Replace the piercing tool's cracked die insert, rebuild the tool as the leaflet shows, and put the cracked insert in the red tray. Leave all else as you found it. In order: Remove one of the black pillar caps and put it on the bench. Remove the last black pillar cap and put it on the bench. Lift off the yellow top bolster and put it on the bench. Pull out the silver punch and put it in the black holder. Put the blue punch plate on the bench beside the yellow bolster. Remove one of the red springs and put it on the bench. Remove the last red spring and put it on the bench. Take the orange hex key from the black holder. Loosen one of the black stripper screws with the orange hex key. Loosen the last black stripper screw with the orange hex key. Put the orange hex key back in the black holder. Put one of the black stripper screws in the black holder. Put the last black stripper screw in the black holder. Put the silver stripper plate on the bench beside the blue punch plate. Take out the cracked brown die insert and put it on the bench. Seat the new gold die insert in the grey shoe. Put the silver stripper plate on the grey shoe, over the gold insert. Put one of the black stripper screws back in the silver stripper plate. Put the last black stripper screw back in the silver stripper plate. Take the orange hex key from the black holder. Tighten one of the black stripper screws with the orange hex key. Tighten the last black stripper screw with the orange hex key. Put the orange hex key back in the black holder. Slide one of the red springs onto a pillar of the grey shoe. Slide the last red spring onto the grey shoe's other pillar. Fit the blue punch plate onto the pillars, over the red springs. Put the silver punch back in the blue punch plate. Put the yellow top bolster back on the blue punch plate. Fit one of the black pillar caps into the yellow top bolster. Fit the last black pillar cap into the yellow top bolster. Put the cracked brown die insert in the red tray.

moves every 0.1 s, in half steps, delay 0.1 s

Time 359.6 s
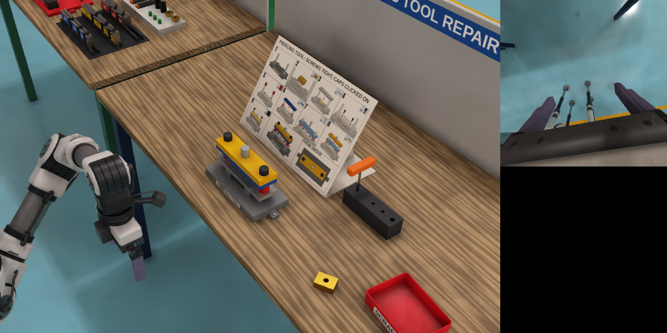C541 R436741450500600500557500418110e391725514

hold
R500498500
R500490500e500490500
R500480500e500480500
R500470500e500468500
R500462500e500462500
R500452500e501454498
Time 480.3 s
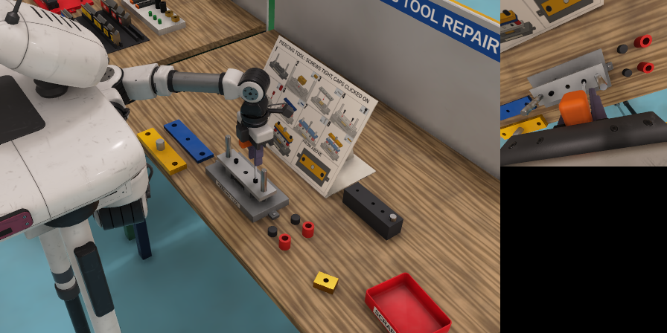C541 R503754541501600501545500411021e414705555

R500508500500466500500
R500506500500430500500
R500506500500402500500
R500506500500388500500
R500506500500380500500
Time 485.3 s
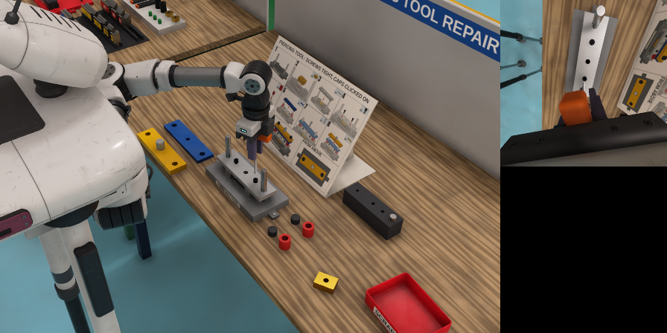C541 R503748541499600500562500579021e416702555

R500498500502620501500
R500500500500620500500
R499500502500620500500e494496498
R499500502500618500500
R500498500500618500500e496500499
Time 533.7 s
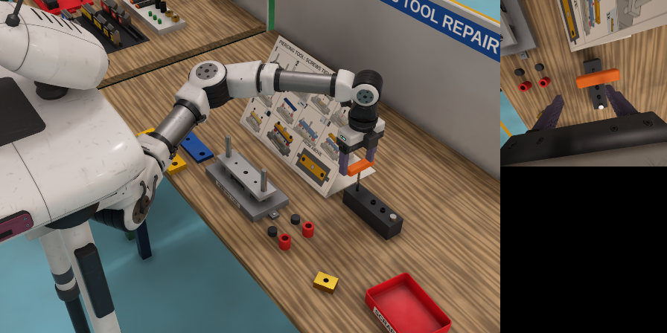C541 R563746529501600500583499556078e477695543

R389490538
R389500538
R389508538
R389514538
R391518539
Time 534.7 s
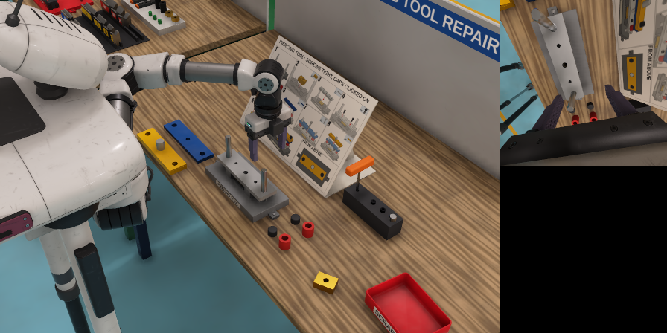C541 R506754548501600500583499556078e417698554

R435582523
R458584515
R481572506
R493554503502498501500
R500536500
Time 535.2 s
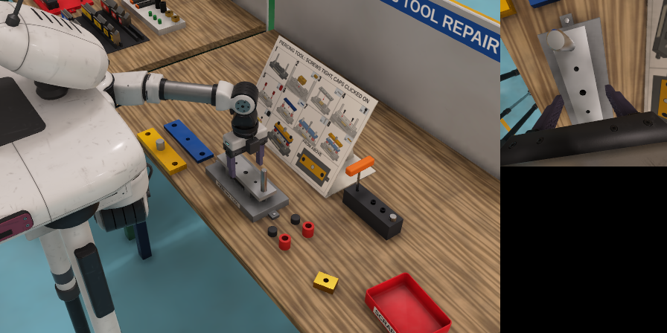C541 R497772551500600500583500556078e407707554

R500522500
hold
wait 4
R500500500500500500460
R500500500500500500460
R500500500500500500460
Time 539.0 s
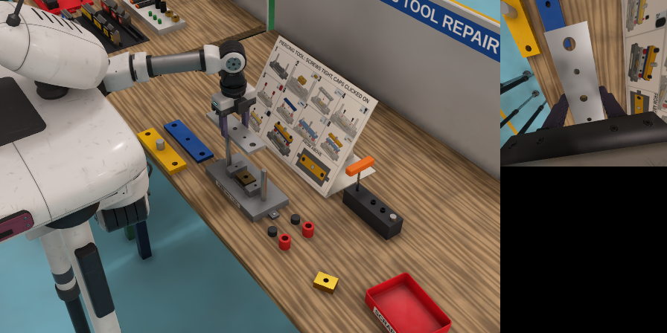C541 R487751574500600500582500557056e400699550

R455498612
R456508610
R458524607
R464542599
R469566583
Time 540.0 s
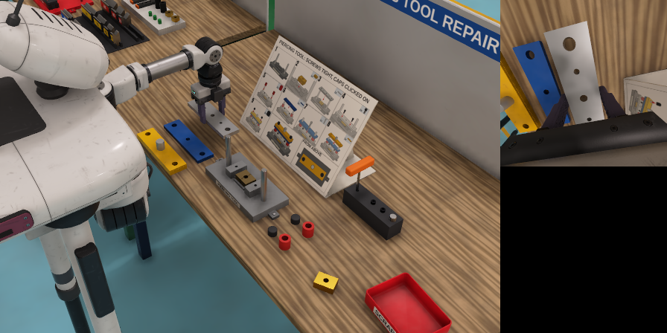C541 R470779615500600500582500557056e405716554

R504538498
R501520498
R500504500
hold
hold
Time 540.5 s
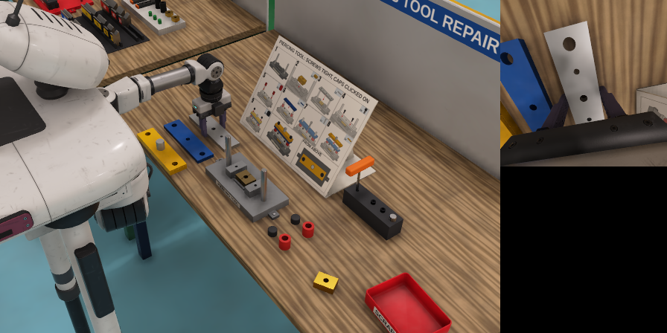C541 R471787615500600500582500557056e406719554

hold
hold
R500494500500500500500
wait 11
R500500500500500500514
hold
hold
hold
R498500499
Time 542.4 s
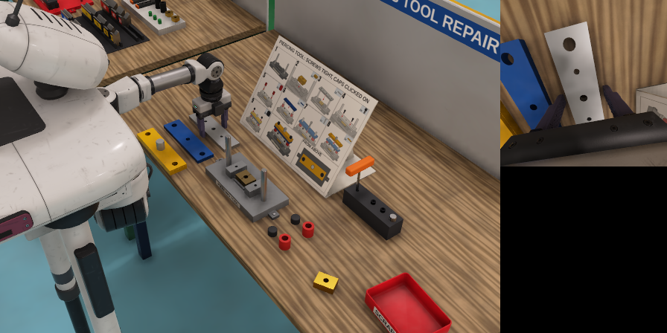C541 R471787615500600500582500557070e406719554

R499492497
R499482497501500498500
R501458496
R500436490
R498424464
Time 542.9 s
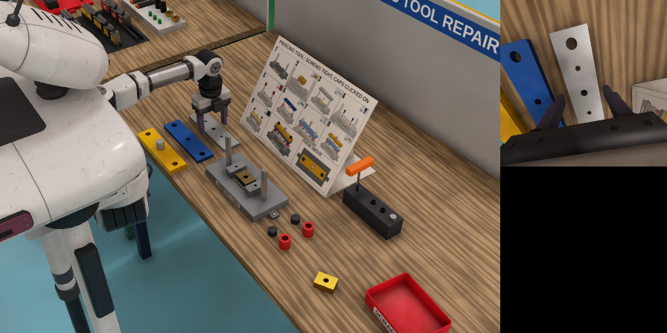C541 R471779614501600501582499557070e404715553

R496430434
R501444411
R507460398
R516476392
R523486389
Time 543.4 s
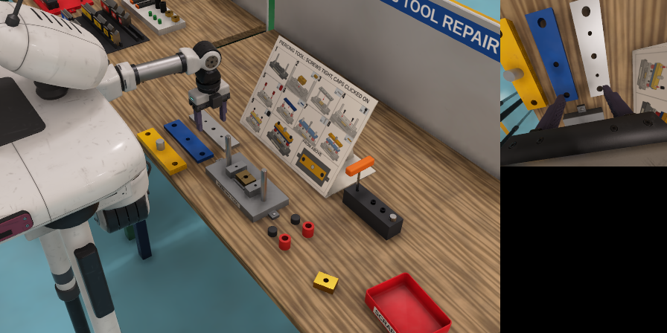C541 R472766593501600501582499557070e393707548

R532490391
R539494393
R549494398
R558496402e531498514
R566502407
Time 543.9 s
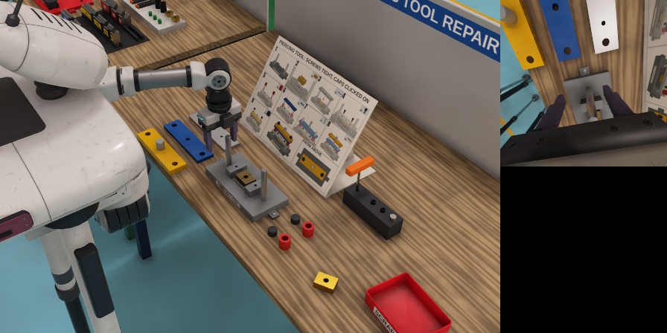C541 R481764569501600501582499557070e393705548

R569514414
R560532430
R548548448
R529554472
R512550489
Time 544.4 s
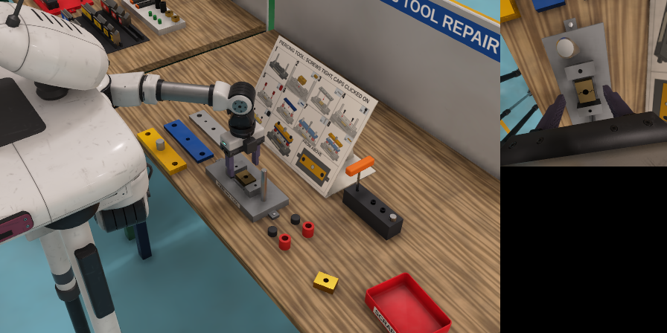C541 R496771551500600501582499557070e405707553

R501538498
R500526500
hold
R500504500
hold
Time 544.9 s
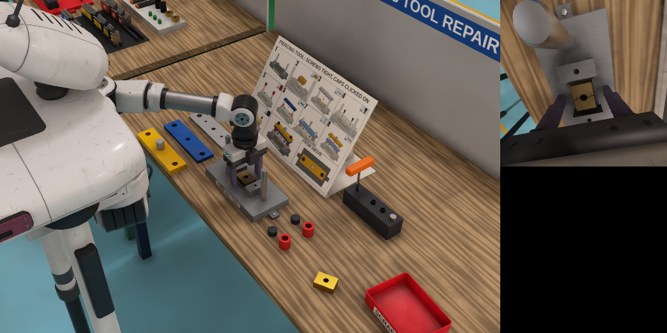C541 R496779550501600500582499557070e407711554

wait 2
R500500500499500502460
R500500500499500502460
R500500500500500500460
R499500502
R499500502500500500460
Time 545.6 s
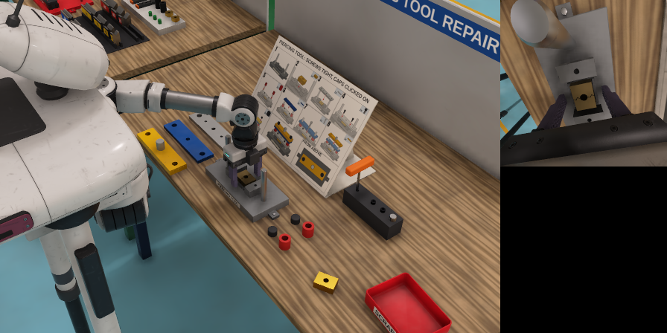C541 R496779550500600500582500557052e407711554

R500500500500500500460
R500500500500500500463
hold
R500496500
R500484500
R500466500
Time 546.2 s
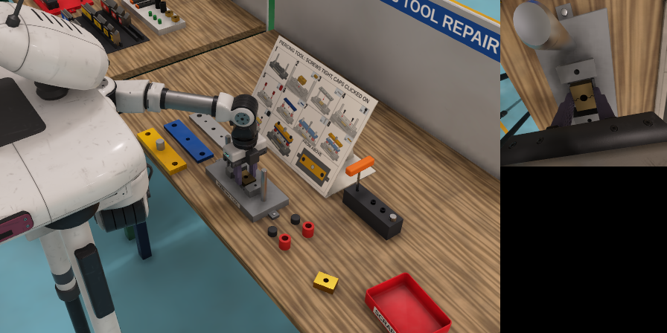C541 R496778550500600500582500557036e407710554

R500444500
R507430497
R521426495
R544436489
R573456482
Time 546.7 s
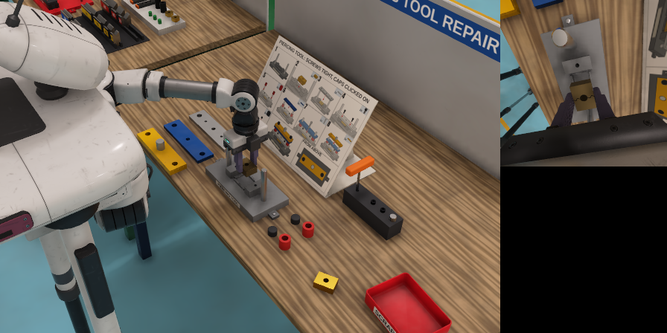C541 R499763550500600500582500557036e411702554

R595476471
R605492463
R604504455
R601510448
R598510441e605510495
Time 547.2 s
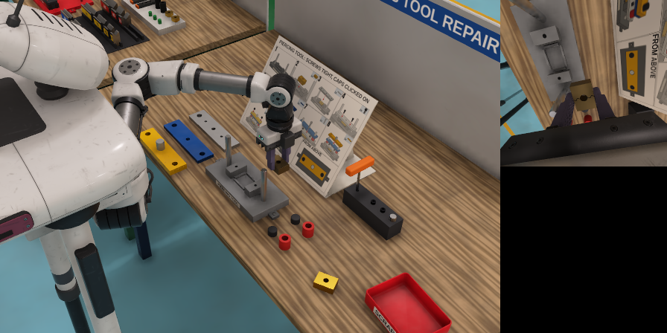C541 R523760541500600500582500557036e438700556

R593510435
R588512429
R582516423
R575524418
R568536416498502499500
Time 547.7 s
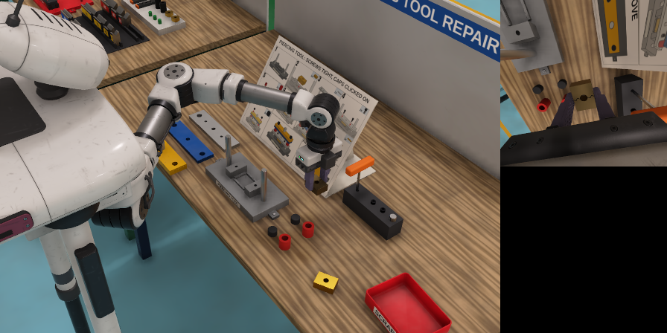C541 R546764524500600500582500557036e463703551

R556550422
R544564436
R528570456
R512564479
R503548495
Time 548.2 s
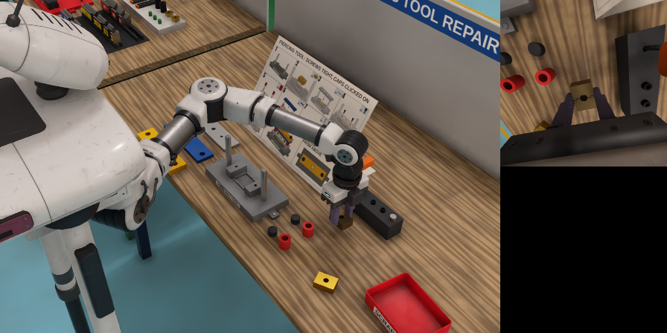C541 R557777509500600500583500556036e476709546

R500532500
R500516500
R500506500
hold
hold
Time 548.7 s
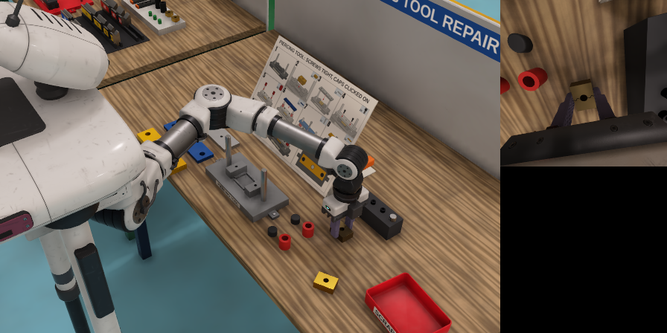C541 R558785508500600500583500556036e477713546

hold
hold
R500502500
R500504500
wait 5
R500500500500500500500
hold
hold
hold
R500498500
hold
hold
hold
R500500500500500500526
hold
hold
hold
hold
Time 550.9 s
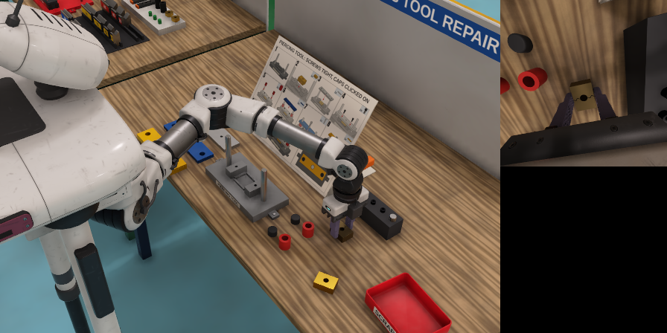C541 R558785508500600500583500556053e477713546

hold
R500498500
R500492500
R498480499
R496462492500496500500
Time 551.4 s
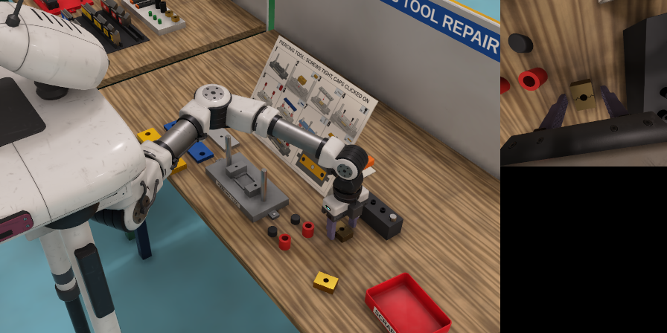C541 R558784508500600500583500556062e477713546

R492448480500492500500
R484452453500484500500
R477468428500474500500
R469488408499468502500
R466502401499464502500
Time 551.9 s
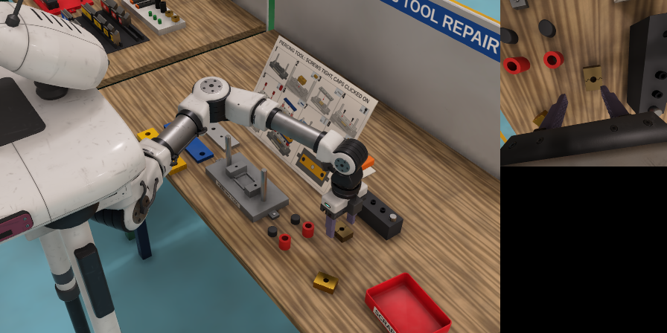C541 R555774499500600500576500565062e478707545

R464512397500462500500
R466516401500464500500
R471514412500468500500
R475512430500474500500
R482508449498482499500
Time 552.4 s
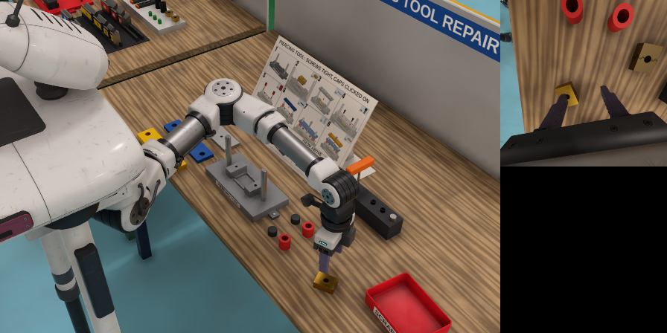C541 R546777473500600500551499586062e487705538

R488506468497490501500
R495502487499494502500
hold
R500500500500500500500
hold
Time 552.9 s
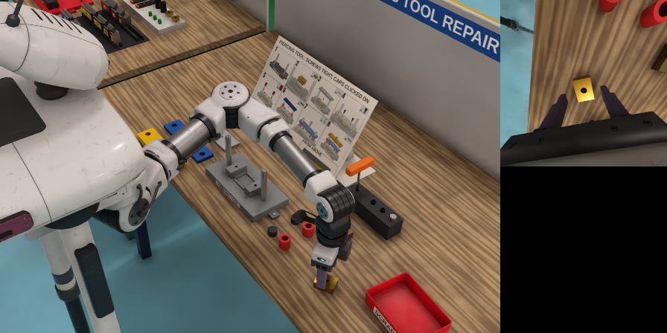C541 R544778467500600500544500590062e489705537

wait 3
R502508501
R502516501500502500500
R502526501
R502532501
R500530500
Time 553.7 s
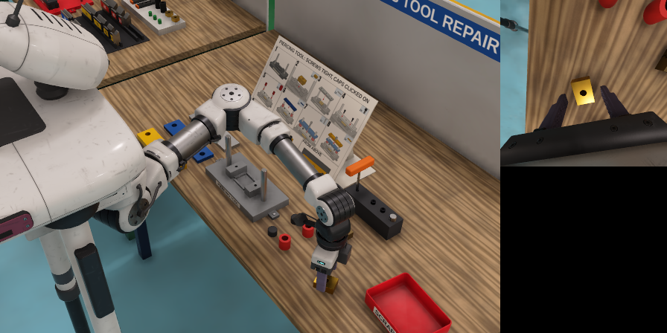C541 R544782467500600500545500589062e490708537

R500520500
R500510500
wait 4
R500500500500500500460
R500500500500500500460
R500500500500500500460
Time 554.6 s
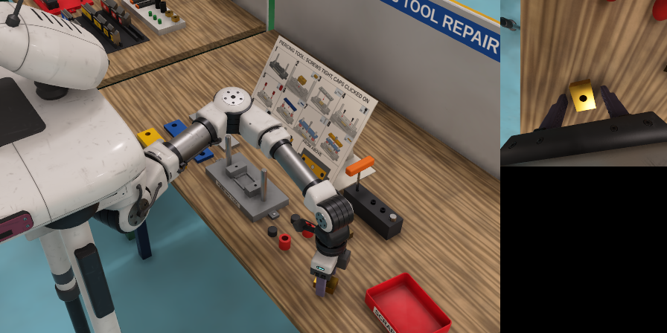C541 R544785467500600500545500589062e490709537

hold
R500500500500500500460
R500500500500500500462
hold
hold
R500492500
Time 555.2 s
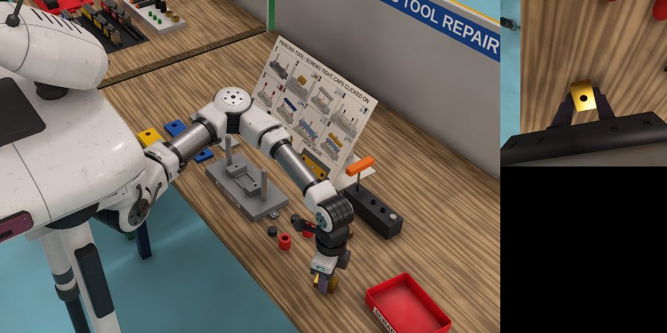C541 R544785467500600500545500589036e490709537

R500482500
R500458500
R498432499e494474501
R492408502500502500500
R479398505500504500500
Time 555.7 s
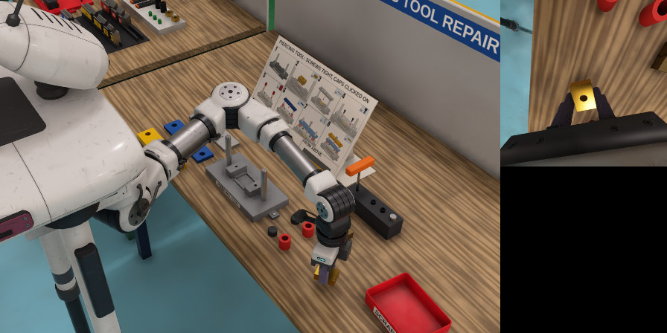C541 R543773467500600500546500589036e488704538

R459402518500506500500
R436416529500508500500
R417440543500510500500
R406462552502514501500
R405480561501516503500
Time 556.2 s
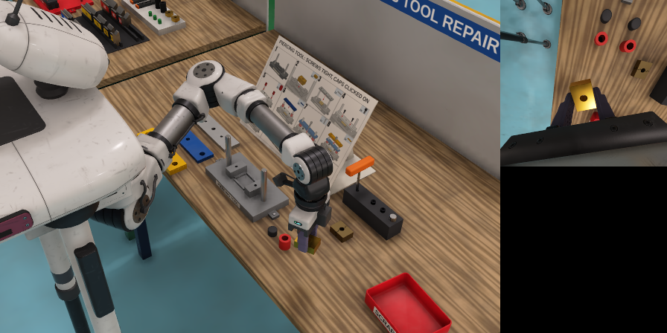C541 R527754475501600500553499585036e471694546

R406494569501516503500
R412508578499516502500
R421516584500516500500
R429522589500516500500e368544526
R437526595502516501500
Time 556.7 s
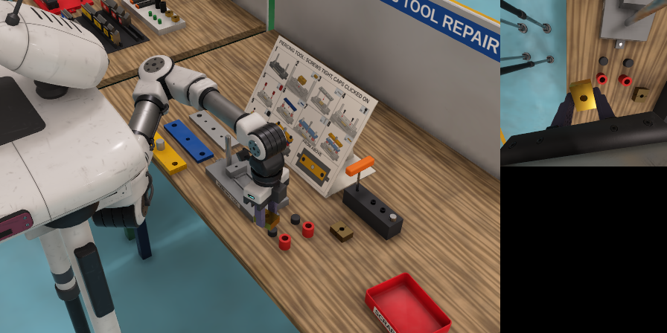C541 R507755493501600500563499578036e446698555

R448530600502516501500
R457528604501516503500
R468528609500516500500
R479528612500516500500
R488528613500516500500
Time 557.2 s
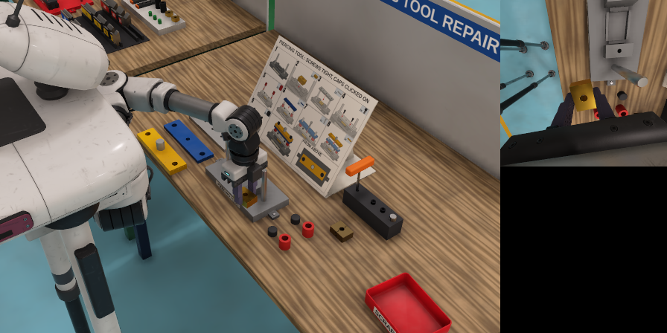C541 R495763521501600500575500567036e412710555

R495526613502516501500
R501524608502514501500
R508520598501512498500
R510516577501508498500
R510510553503506499500
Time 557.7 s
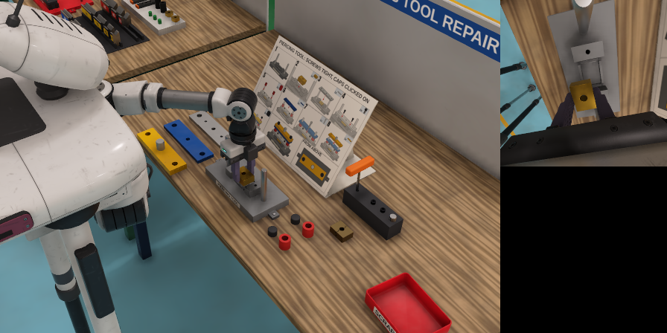C541 R495770547501600500582500558036e406715554

R505504528502504501500
hold
R502498501
hold
hold
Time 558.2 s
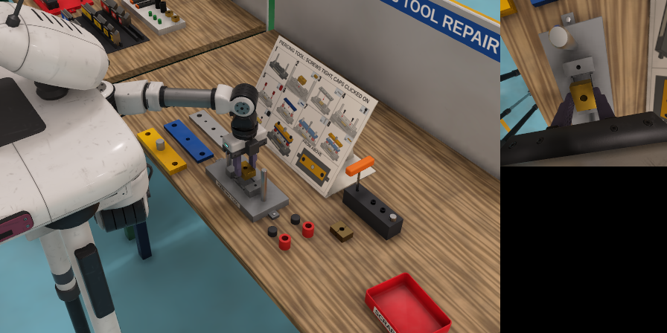C541 R496770550500600500583500556036e407715554

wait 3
R502512501
R502524501
R502532501
R500530500
R500526500
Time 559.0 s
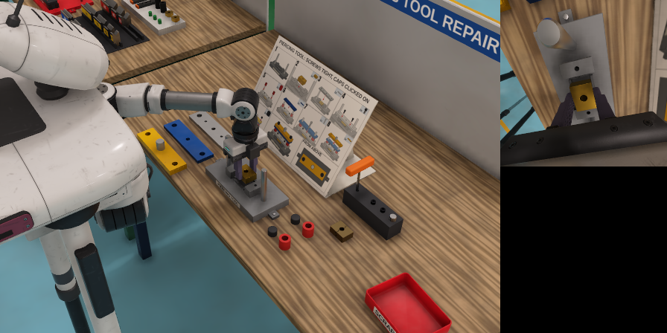C541 R497775550500600500583500556036e407717554

R500520500
hold
R500508500
hold
R500500500
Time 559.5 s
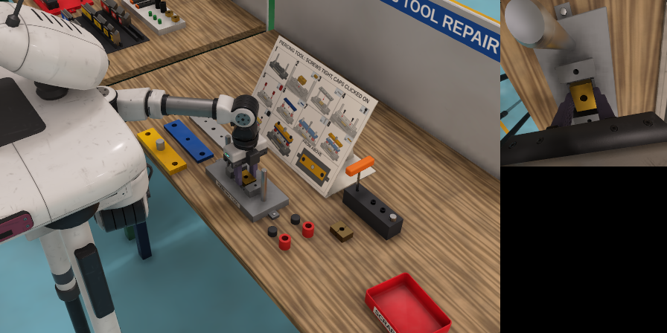C541 R496779550500600500583500556036e407719554

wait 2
R500502500500500500540
R500502500500500500540
R500502500500500500540
R500502500500500500540
R500502500500500500540
R500500500500500500528
hold
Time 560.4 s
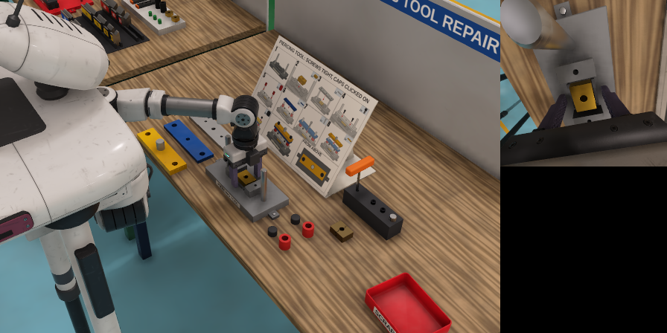C541 R497779550500600500583500556071e407719554

hold
R500492500
R500480500
R495462504
R488444511
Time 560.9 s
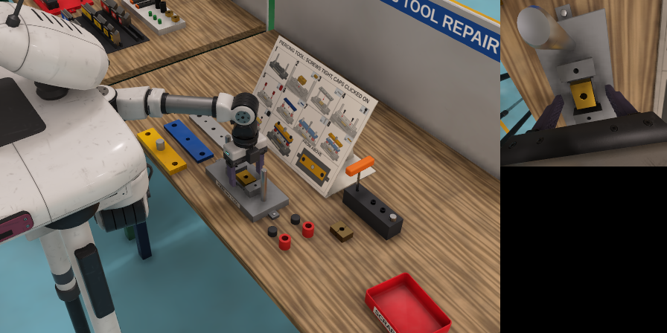C541 R496776550500600500583500556078e407718554

R471440528e472480491
R450454551
R435480574
R430502588
R434520596
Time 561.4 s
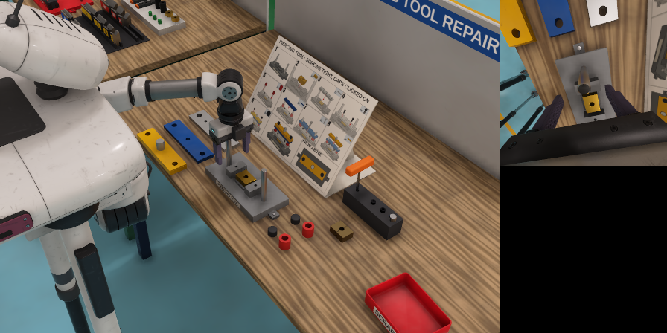C541 R484767565500600500583500556078e395714550

R444530600
R453534604
R461534607
R471536609
R480534610
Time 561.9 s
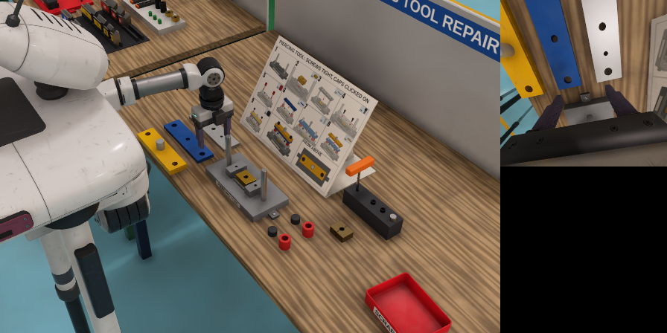C541 R472775591500600499583500556078e393717549

R490534607503498499500
R497530600
R502524579
R504514554
R504508529
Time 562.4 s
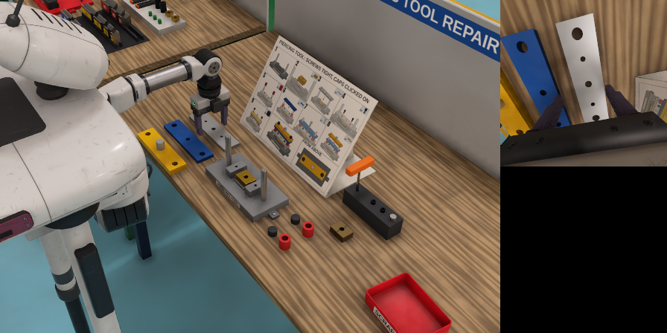C541 R470781612500600499582500557078e402720552

R504502512
hold
R502500501
hold
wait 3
R502510501500502500500
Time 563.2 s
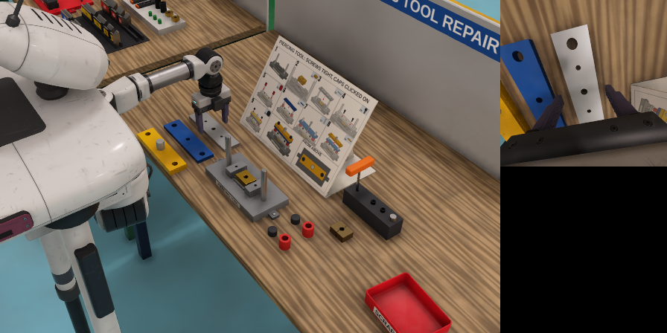C541 R471782615500600500582500557078e405720553

R501520503
R501526503
R501522503
R502514501
hold
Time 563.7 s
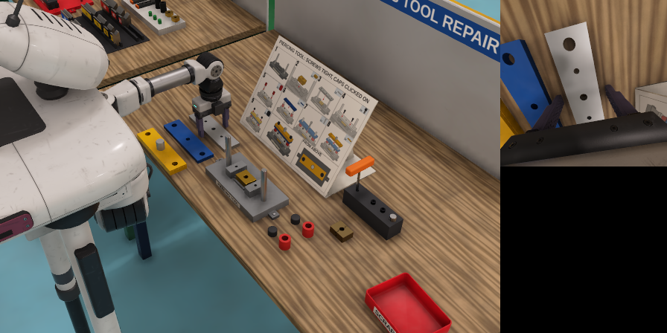C541 R471787615500600500583500556078e406722554

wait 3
R500500500500500500460
R500500500500500500460
R500500500500500500460
hold
R500500500500500500460
R500500500500500500460
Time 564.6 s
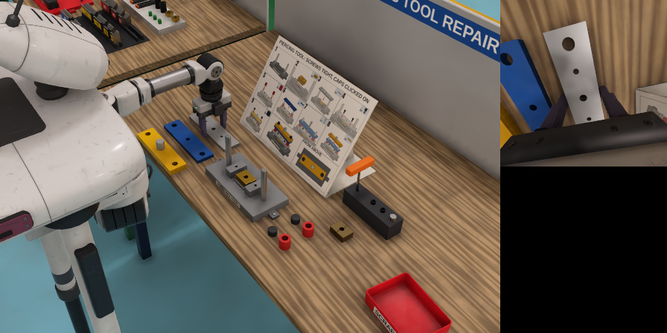C541 R471787615500600500583500556056e406723554

R500500500500500500490
R500500500500500500490
R500496500500500500490
R500488500
R500474500
R500456500
R498450499
R498452499
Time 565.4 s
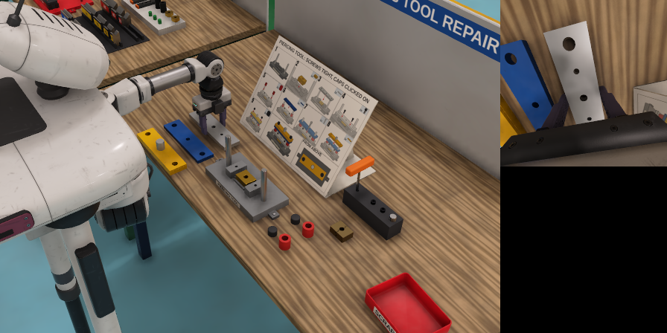C541 R471783615500600500583500556056e405720554

R500468500
hold
hold
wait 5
R499490497
hold
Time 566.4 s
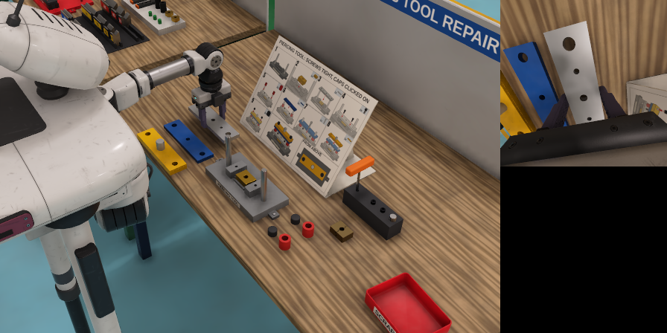C541 R471779615500600500583500556056e405718554

hold
hold
R498480499
R499464497
R501434491e496482499
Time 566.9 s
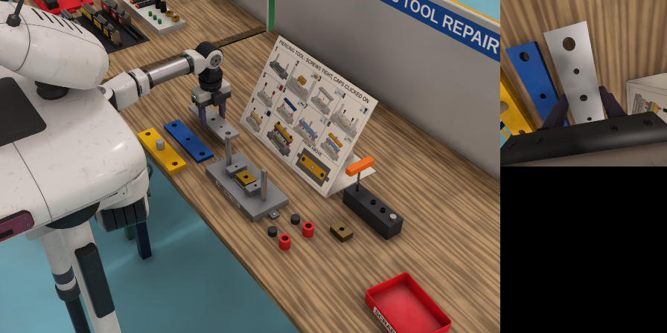C541 R471777615500600500583500556056e405718554

R507414483e495468497
R513400463
R522402443
R532414422
R537436407
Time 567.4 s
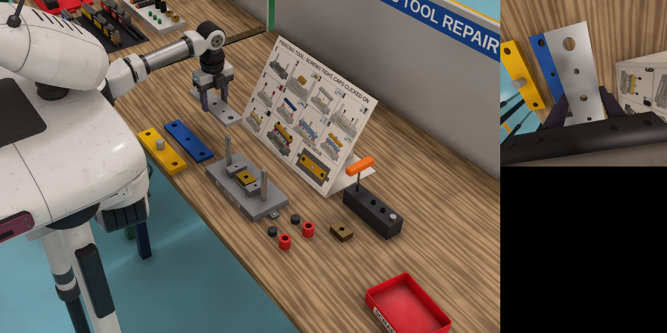C541 R474756607500600500583500556056e403709553

R541458395
R541474390
R544488387
R544494387
R545498385
